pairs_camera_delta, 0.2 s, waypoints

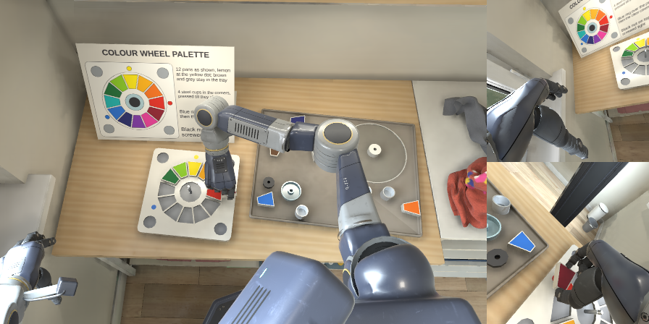R -43 68 1088, 0 42 91, 15 90 -41, 25, tips 15 19 124, 15 74 125, 6 45 62, -11 43 56, -22 42 51. L -376 212 779, 1 42 91, 33 86 -39, 96, tips 15 12 123, 21 -106 124, 4 -106 125, -13 -107 122, -28 -104 102. Base. Camera 1847, 0 -41 -91

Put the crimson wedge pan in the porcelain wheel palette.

R: position x=-20 y=+13 z=-6 rotation rx=+0.2 ry=-7.2 rz=-15.9 grip=-15 thumb thumb_x=+1 thumb_y=+16 thumb_z=-3 index index_x=+1 index_y=-15 index_z=-3 middle middle_x=+0 middle_y=+0 middle_z=+0 ring ring_x=+0 ring_y=+0 ring_z=+0 little little_x=+1 little_y=+0 little_z=+0 | L: position x=+0 y=+0 z=+0 rotation rx=+0.1 ry=+0.0 rz=+0.0 | base forward=+0 left=+0 turn_left=+0.0
